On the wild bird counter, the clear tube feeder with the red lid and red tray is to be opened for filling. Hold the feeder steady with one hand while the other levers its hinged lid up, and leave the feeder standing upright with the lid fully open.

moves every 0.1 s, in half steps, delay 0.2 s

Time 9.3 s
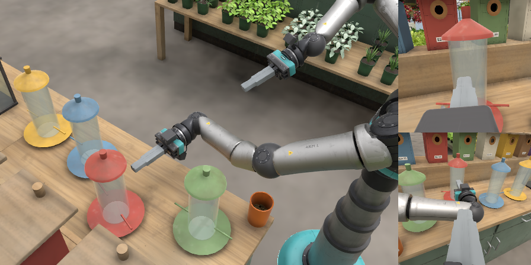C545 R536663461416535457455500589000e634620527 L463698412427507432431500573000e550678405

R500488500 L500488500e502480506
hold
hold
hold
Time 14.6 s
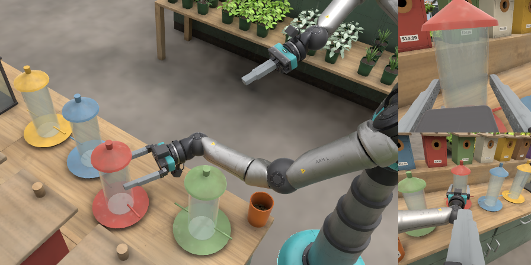C545 R535659461416534458455500589000e633614527 L455705413410507456456500590079e559683399

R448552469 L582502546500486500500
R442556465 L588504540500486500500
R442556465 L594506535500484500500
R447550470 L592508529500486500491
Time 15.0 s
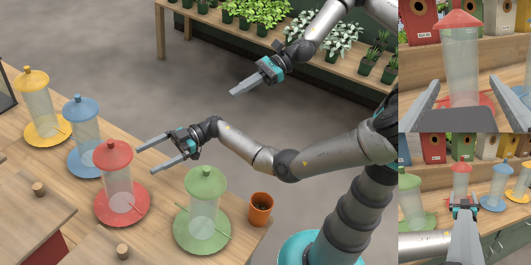C545 R526668455416534458455501589000e622623523 L471705425416507447447500585076e566686408

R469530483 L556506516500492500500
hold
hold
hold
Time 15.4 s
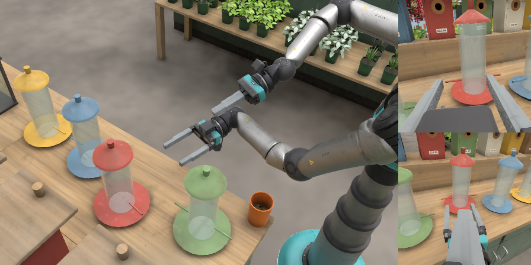C545 R515678449416534458455500589000e612633516 L488706431421508440439500580068e574690413

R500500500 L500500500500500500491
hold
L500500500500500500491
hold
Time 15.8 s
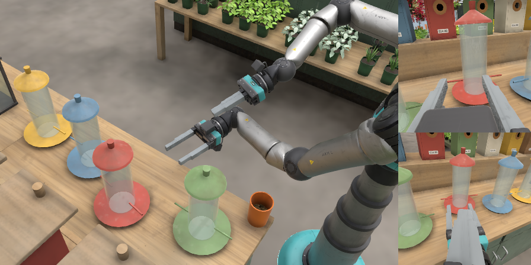C545 R515678449416534458455500589000e612633516 L488706431421507439439500579052e574690413

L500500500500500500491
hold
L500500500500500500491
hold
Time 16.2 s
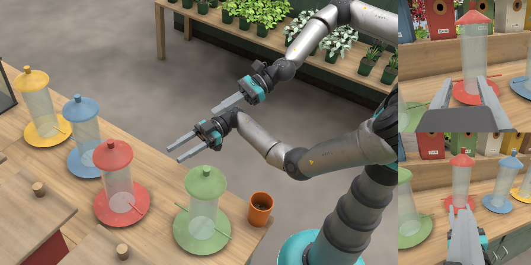C545 R515678449416534458455500589000e612633516 L488706431421507439439500579035e574690413

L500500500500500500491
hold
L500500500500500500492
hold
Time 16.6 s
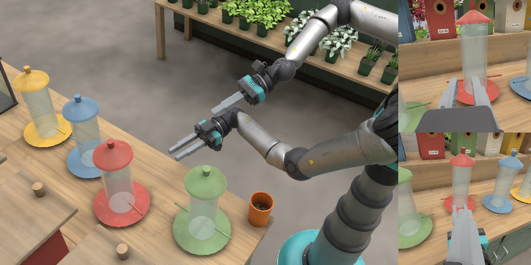C545 R515678449416534458455500589000e612633516 L488706431421507439439500579017e574690413

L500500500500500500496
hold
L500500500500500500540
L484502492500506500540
